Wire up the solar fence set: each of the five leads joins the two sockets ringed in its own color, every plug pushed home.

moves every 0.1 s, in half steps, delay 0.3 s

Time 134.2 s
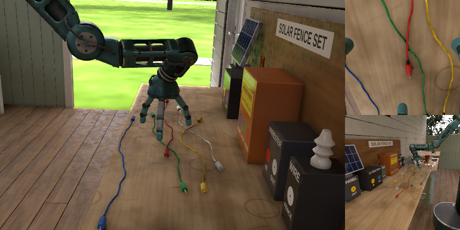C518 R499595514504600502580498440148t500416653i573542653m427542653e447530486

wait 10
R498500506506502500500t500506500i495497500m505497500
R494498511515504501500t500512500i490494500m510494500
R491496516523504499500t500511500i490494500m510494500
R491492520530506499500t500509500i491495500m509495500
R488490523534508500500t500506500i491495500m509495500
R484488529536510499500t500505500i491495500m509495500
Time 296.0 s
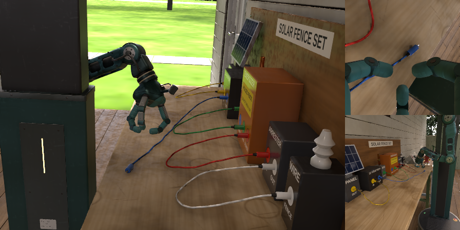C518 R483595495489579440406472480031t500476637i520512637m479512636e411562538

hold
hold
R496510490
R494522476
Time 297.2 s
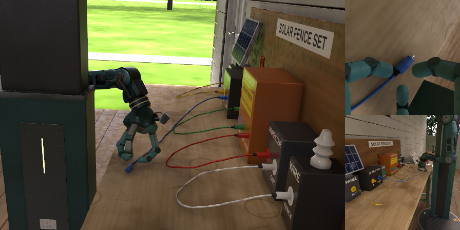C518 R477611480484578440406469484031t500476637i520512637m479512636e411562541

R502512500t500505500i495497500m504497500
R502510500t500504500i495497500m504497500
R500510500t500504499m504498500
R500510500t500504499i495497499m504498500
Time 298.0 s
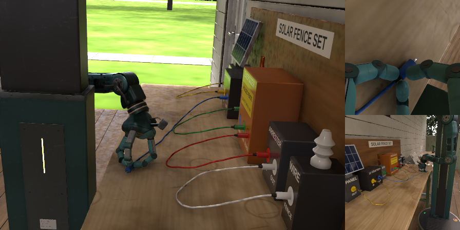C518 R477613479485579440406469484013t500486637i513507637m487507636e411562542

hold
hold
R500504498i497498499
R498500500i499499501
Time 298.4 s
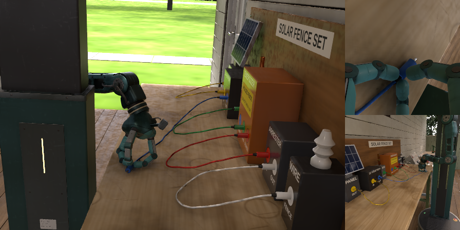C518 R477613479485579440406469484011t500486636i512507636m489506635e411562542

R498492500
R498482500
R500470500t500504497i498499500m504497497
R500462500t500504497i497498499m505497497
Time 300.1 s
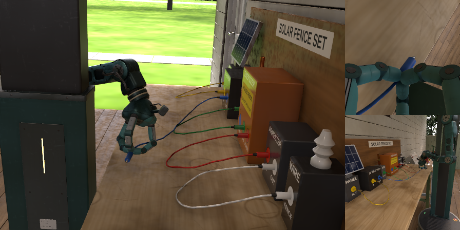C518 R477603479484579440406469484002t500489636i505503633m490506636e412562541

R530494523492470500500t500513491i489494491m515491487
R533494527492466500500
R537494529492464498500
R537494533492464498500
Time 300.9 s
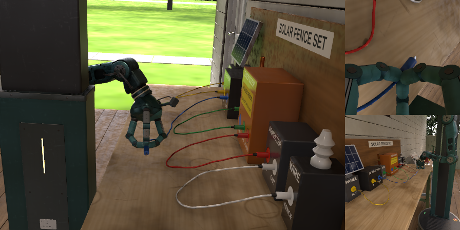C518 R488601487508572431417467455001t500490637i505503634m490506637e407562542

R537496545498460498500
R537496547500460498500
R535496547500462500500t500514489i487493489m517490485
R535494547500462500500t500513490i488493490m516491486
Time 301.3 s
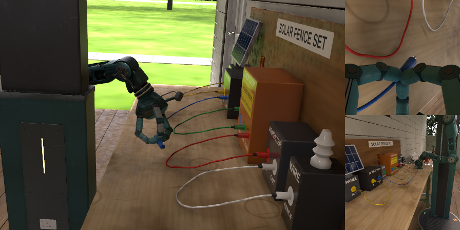C518 R497600495528570435432466435001t500490637i505503634m490506637e406561541

R533494549500462498500
R533492549500462498500
R533490549500462498500
R535490551502460500500
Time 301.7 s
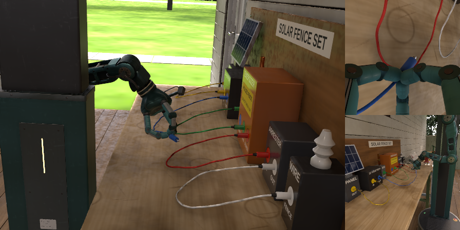C518 R505599506546570445453466418001t500490637i505503634m490506637e407562540

R535490551502460500500
R539488551500462500500t500514489i487492489m517490485
R541488549500462502500t500513490i488493490m516491486
R549488549500462504500
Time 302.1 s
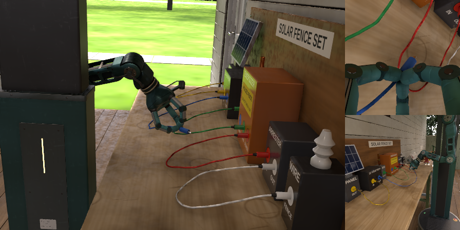C518 R512597517560569460478466409001t500490637i505503634m490506637e410562539

R553490549500462506500
R559490549500462508500
R563494545500466510500
R569502535500472510500t500514490
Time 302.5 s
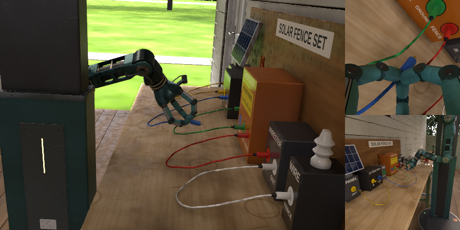C518 R523595529569570480508466406001t500490637i505503634m490506637e424563536

R567510525500480508500
R556512513500488504500t500515488i486492487m518489483
R538510505t500517487i484491485m520488481
R516506500t500517486i483490484m521488480
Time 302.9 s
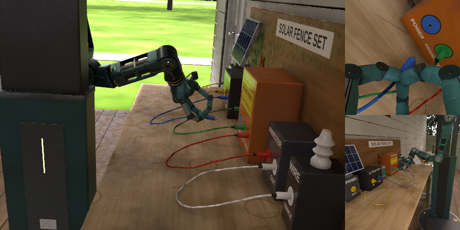C518 R535594538567574494529466410001t500490637i505503634m490506637e438561534

R504502500500500500500t500514489i487493489m517490485
Rt500514490i488493490m516491486
hold
hold
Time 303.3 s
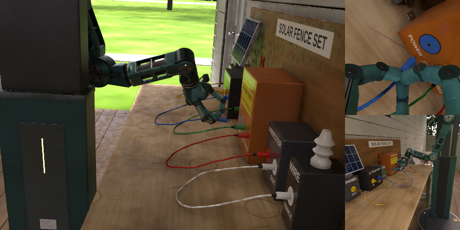C518 R544597540566575498535467412001t500490637i505503634m491505637e447559533

R510500498500500492500
R520500498500500484500
R524502498500500480500
R526500499498502482500
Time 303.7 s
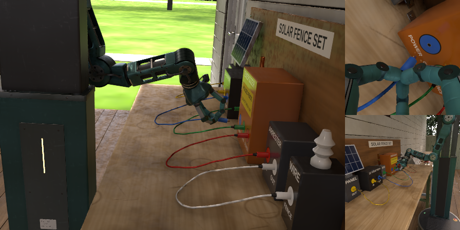C518 R544597540566575498535467412001t500490638i505503634m491505637e447559533

R522500498498502488500
R516500500500500496500
R514500500
R514498500
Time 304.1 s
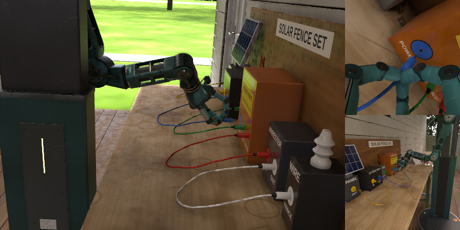C518 R549597539574567497530463412001t500490638i505503634m491505637e446559533

R514500500
R514500500
R512498500t500515489i487492489m518490485
R510498498t500516487i485491486m519489482
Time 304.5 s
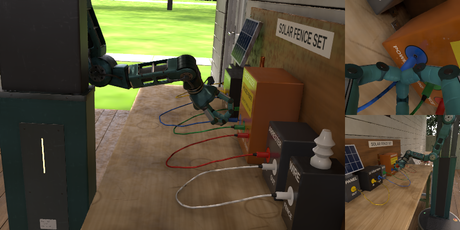C518 R552597539576565497529462412001t500490638i505503634m491505637e448558533

R510498498t500517486i483490485m521488480
Rt500518485i483490483m522487478
hold
hold
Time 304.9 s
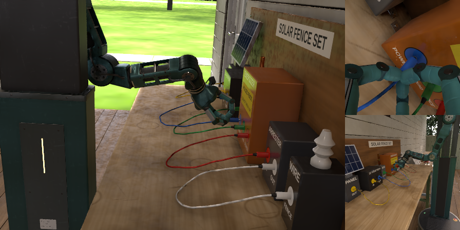C518 R553597539575566497530462412001t500490638i505503634m490506637e450558533

R514496500
R520496498
R524496498
R526498499
R520498498
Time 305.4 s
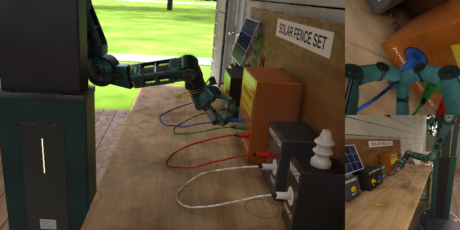C518 R553597539575566497530463412001t500490638i505503634m490506637e450558533

hold
hold
R510498498
R502498500500500500500i483490484m522488479
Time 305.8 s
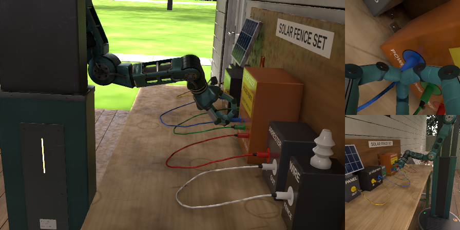C518 R555597539575566497530463412001t500490637i504503634m490506637e452557533

R502500500t500513489i488493490m516491485
Rt500503495i499500498m506497494
Rt500496499i508504503m497502499
Rt500494499i509505503m496502499
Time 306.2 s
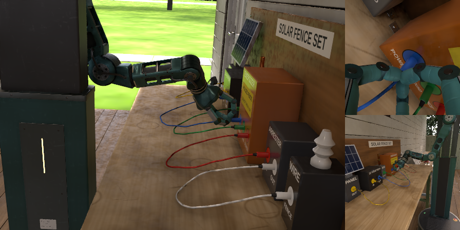C518 R555597539575566497530463412001t500490637i505503634m491505637e451557533

R500500500t500494500m495503500
Rt500497501m497502501
Rm499501500
R498500500t500498500i503502500m498501500
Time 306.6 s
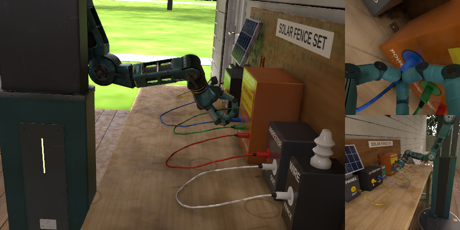C518 R555597539575566497530463412007t500487636i509505635m489506636e451557533

R496498500t500493500i507504500m494504500
R492496500t500498500i502501500m498501500
R488490500t500495500i505503500m495503500
R482480502t500491500i508505500m492505500
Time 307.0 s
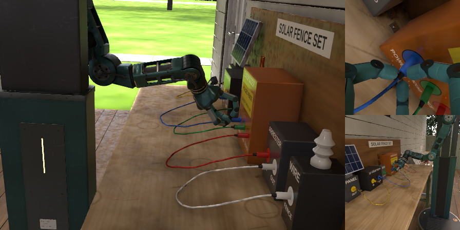C518 R555597539575566497530463412017t500483637i514508636m485508636e451557533

R472464501t500486503i513508504m487507504
R462446501t500486507i514508508m487508508
R448432501
R438426503
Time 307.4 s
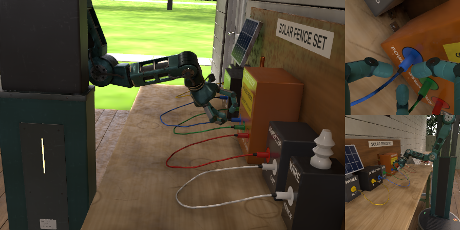C518 R552593539575566497530463412034t500474637i522512637m478513636e449558533

R438432501
R444444501
R456458501
R468472499
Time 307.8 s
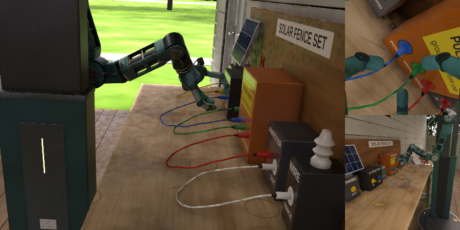C518 R540579540575566497530463412059t500463644i533519644m467519644e443560534

R484486500t500499500
R494496500
hold
hold
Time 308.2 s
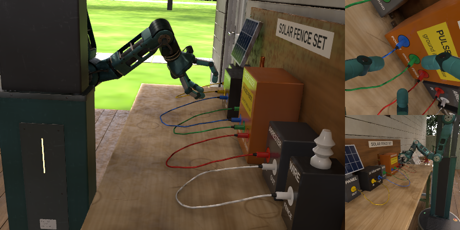C518 R531571540575566497530463412059t500463644i533519644m467519644e438561534

hold
hold
hold
hold
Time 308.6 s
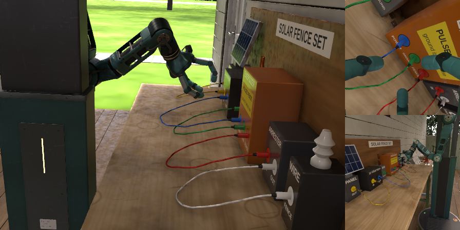C518 R531571540575566497530463412060t500462644i533519644m467519644e438561534

hold
hold
hold
hold
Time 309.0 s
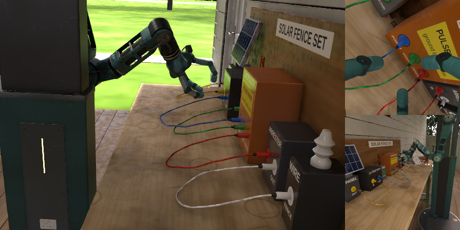C518 R531571540575566497530463412060t500462644i533519644m467519644e438561534

done
